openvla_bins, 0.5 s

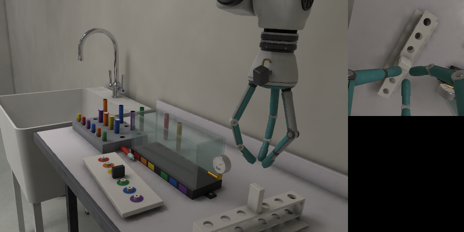R 163 82 554, -5 95 31, -47 -29 83, 14, tips 0 -15 198, 11 6 197, -11 6 197. Base. Camera 411, 5 -95 -30

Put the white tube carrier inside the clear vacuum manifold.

130 143 133 128 128 128 37 128 128 128 128 128 128 128 128 128 128 128 128
